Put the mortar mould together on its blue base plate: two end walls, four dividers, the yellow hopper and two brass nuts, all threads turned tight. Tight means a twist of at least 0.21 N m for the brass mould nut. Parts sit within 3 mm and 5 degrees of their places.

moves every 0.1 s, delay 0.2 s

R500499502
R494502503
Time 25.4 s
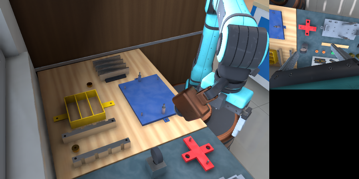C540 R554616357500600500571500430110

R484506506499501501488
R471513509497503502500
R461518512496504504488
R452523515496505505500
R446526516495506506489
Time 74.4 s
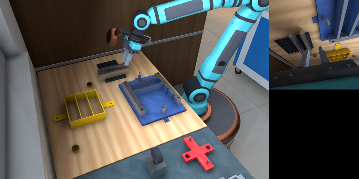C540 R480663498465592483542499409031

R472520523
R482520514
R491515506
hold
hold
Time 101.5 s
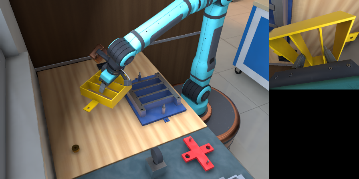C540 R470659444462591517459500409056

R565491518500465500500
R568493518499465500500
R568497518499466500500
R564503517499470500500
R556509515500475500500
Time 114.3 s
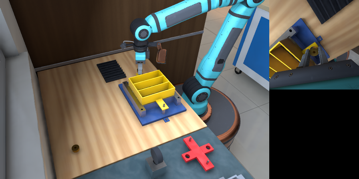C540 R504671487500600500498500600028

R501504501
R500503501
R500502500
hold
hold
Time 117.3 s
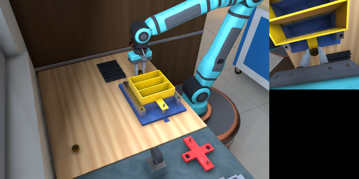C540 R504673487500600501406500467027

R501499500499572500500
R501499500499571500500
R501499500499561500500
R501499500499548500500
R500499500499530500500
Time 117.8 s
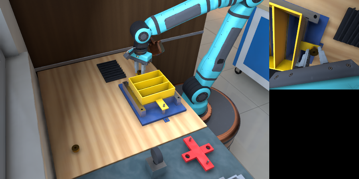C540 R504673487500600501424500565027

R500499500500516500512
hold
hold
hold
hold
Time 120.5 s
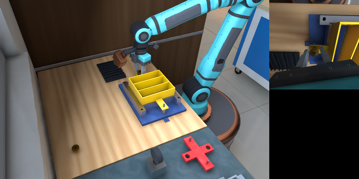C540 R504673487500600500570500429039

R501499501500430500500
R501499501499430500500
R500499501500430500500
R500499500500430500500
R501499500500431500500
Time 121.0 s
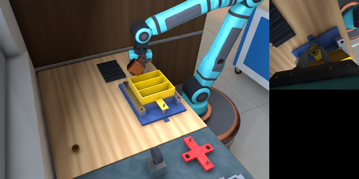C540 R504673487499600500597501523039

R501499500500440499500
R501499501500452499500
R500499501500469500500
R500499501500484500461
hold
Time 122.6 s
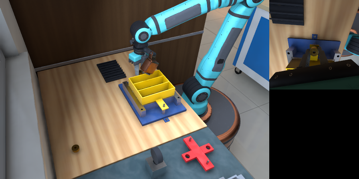C540 R504673487500600500581500559027

R501500501500570500500
R501500501500571500500
R501500501500571500500
R501500501500571500500
R501500501500570500500
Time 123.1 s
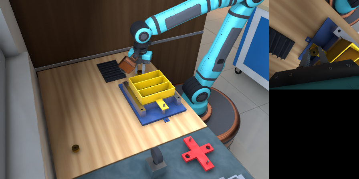C540 R504673487500600500593500462027

R501500501500570500500
R501500501500570500500
R501500501500571500500
R501500501500571500500
R501500501500570500500
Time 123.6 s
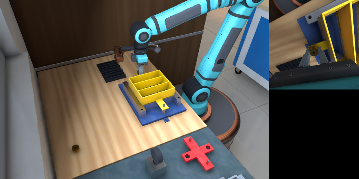C540 R504673487500600500517501401027

R501500501500570500500
R501500501500570500500
R501500501500570500500
R501500501500570500500
R501500501500570500500
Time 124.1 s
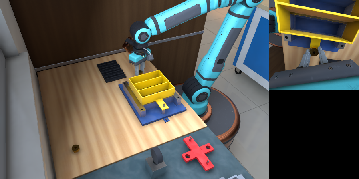C540 R504673487500600500425500434027

R501500501500570500500
R501500501500570500500
R501500501500570500500
R501500501500570500500
R501500501500561500500
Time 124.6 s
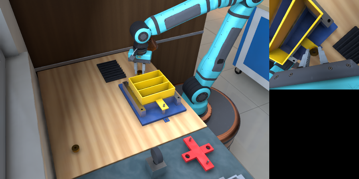C540 R504673487500600500404500529027

R501500501500549500500
R501500501500531500500
R501500501500516500512
hold
hold
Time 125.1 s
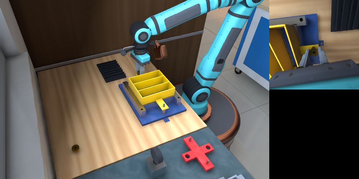C540 R504674487500600500449500586029

hold
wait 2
R501499500500479500500
R501499500500458500500
R501499500500440500500
R500499501500433500500
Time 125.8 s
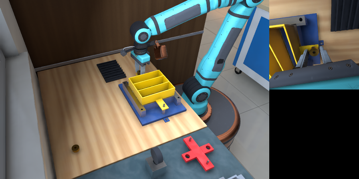C540 R504674487501600500436500577039

R500499501500431500500
R500499501500430501500
R501499500500430501500
R501498500500430501500
R501499500500430500500
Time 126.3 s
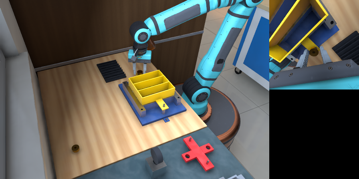C540 R504674487500600500401500489039

R501499501500430500500
R501499501500430500500
R501499501500430501500
R501499501500431501500
R501499501500431500500
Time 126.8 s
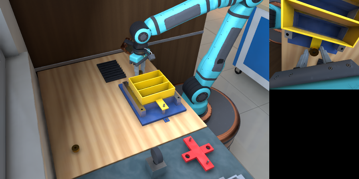C540 R504674487501600501449501414039

R501499500500430500500
R500499500499430500500
R500499500499430500500
R501499501499430500500
R501499501500430500500
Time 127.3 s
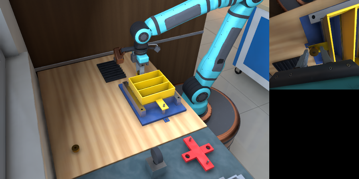C540 R504674487500600501546500411039

R501499501500430500500
R500499501500431500500
R500499500499431500500
R500499500499430500500
R501499500500430500500
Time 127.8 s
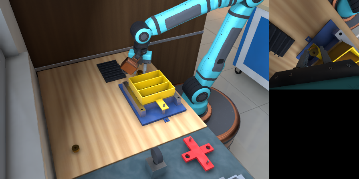C540 R504674487500600500600500502039

R501499501500430500500
R501499501500431500500
R500499501500440500500
R500499500500451500500
R501499500500469500500
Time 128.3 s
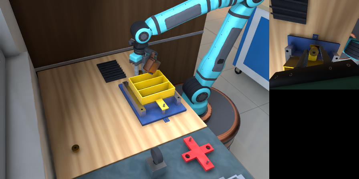C540 R504674487500600499553501585039

R501499500500484500461
R501499501
hold
hold
hold
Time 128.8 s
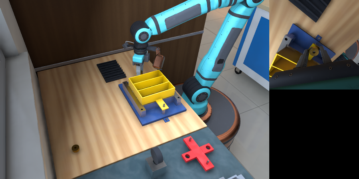C540 R504674487500600499528501596039

hold
hold
hold
R501499501500521500500
R501499501500542500500
R501499501500560500500
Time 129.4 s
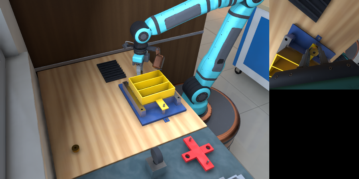C540 R504674487500600499528501596027

R501499501500567500500
R501499501500570500500
R501499501500571500500
R501499501500571500500
R501499501500570500500
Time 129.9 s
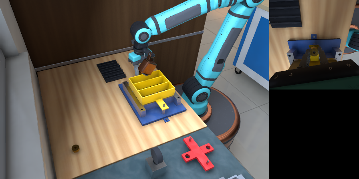C540 R504674487500600500587500550027

R501499501500570500500
R501499501500570500500
R501499501500571500500
R501499501499571500500
R501499501499571500500
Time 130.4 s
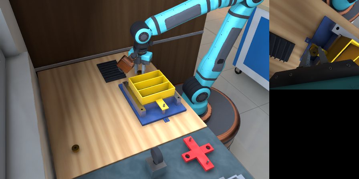C540 R504674487500600500588500453027

R501499501500570500500
R501499501500570500500
R501499501500570500500
R501499501500571500500
R501499501500571500500
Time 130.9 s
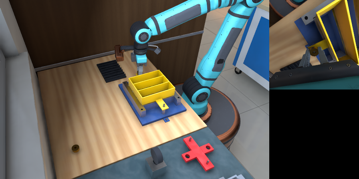C540 R504674487500600500506500400027

R501499501500570500500
R501499501500570500500
R501499501500570500500
R501499501500570500500
R501499501500570500500
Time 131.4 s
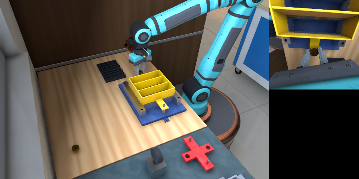C540 R504674487500600500413500451027

R501499501500570500500
R501499501500571500500
R501499501500570500500
R501499501500561500500
R501499501500549500500
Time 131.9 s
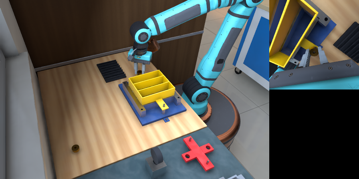C540 R504674487500600500412500548027

R501499501500531500500
R501499501500517500512
hold
hold
hold
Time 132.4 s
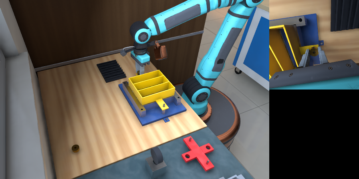C540 R504674487500600500451500587040

hold
hold
R501499500500478500500
R501499500500457500500
R501499500500439500500
R500499501500433500500
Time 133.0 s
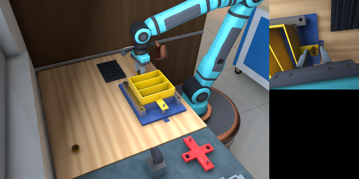C540 R504674487500600500442500582039

R500499501500431500500
R500499501500431500500
R501499500500430501500
R501499500500430501500
R501499500500430501500
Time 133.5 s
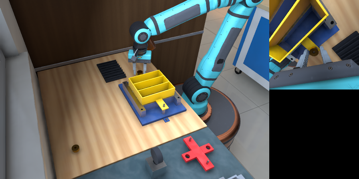C540 R504674487501600500400501499039

R501499501500430500500
R501499501500430500500
R501499501500430500500
R501499501500431501500
R501499501499431500500
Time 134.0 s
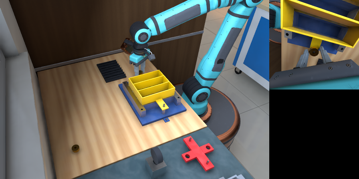C540 R504674487500600501449501414039

R501499501499430500500
R500499500500430500500
R500499500500430501500
R501499500500430500500
R501499501499430500500
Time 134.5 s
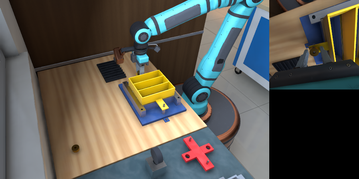C540 R504674487500600501546501411039

R501499501499430500500
R500499501499431500500
R501499500500431500500
R500500500500430500500
R501500500500430500500
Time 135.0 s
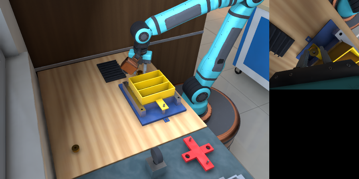C540 R504674487500600500600500492039

R501499501500430500500
R501499501500431500500
R500499501500440500500
R500499500500451500500
R500499500500469500500
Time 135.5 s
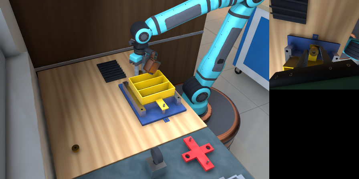C540 R504674487500600500560501580039

R501499501500484500461
R501499501
hold
hold
hold
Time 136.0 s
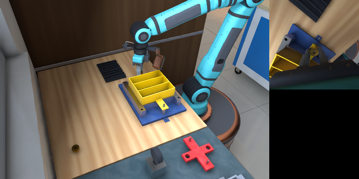C540 R504674487500600499527501596027

hold
R501499501500521499500
R501499501500542499500
R501499501500561499500
R501499501500567499500
R501499501500569500500
R501499501500570500500
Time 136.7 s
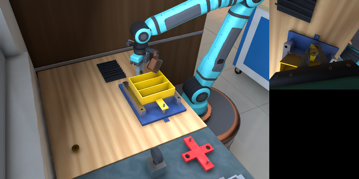C540 R504674487500600499568501573027

R501499501500570499500
R501499501500570499500
R501499501500570500500
R501499501500571500500
R501499501500571500500
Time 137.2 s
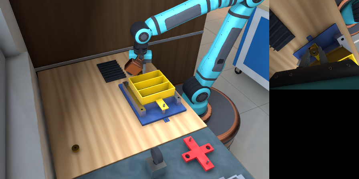C540 R504674487500600500598500482027

R501499501500570500500
R501499501500570500500
R501499501500570500500
R501499501500570500500
R501499501499570500500
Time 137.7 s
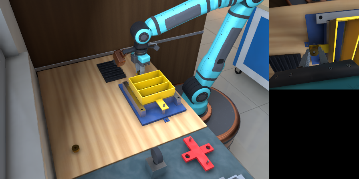C540 R504674487500600500536501407027

R501499501499570500500
R501499501500571500500
R501499501500571500500
R501499501500571500500
R501499501500570500500
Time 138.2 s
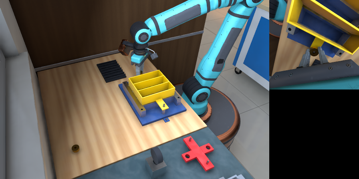C540 R504674487500600500448500415027

R501499501500570500500
R501499501500570500500
R501499501500570500500
R501499501500570500500
R501499501500569500500
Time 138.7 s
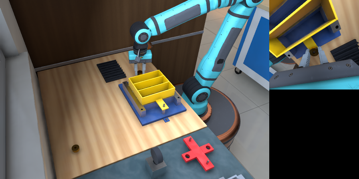C540 R504674487500600500400500500027

R501499501500561500500
R501499501500549500500
R501499501500532500500
R501499501500516500512
hold
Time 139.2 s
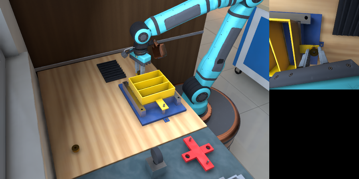C540 R504674487500600500444500583027

hold
hold
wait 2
R501499500500481500500
R501499500500460500500
R501499500500442500500
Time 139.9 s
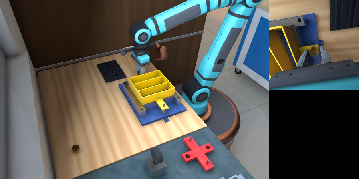C540 R504674487500600500451500587039

R500499501500433500500
R500499501500430500500
R500499501500429500500
R501499500500429501500
R501499500500428501500
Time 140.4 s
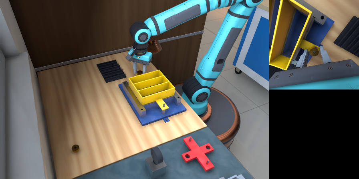C540 R504674487501600500405501530039

R501499500500428501500
R501499501500428500500
R501499501500428500500
R501499501500428500500
R501499501500429500500
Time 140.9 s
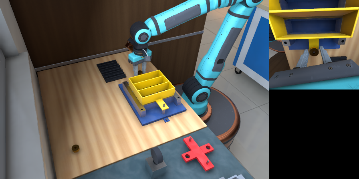C540 R504674487500600501426500433039

R501499500499429500500
R500499500499429500500
R500499501499428500500
R500499501500428501500
R501499501500428501500
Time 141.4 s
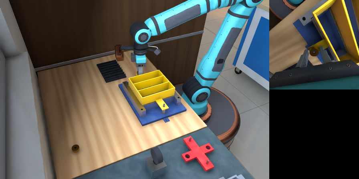C540 R504674487500600500520500402039

R501499500499428500500
R501499500499429500500
R500500500500429500500
R501499501500431500500
R501499501500441500500
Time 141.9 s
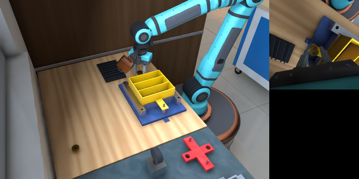C540 R504674487500600500598500478039

R501499501500455499500
R500499500500473500500
R500499500500487500461
hold
R501499501
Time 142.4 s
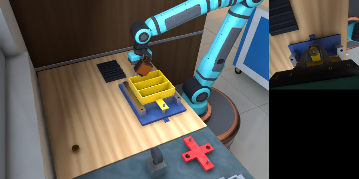C540 R504674487500600500588500547039

hold
hold
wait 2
R501499501500521500500
R501499501500543500500
R501499501500561500500
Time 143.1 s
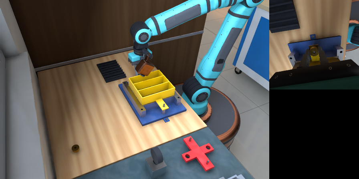C540 R504674487500600500589500545027

R501499501500567500500
R501499501500569500500
R501499501500570500500
R501499501500570500500
R501499501500570500500
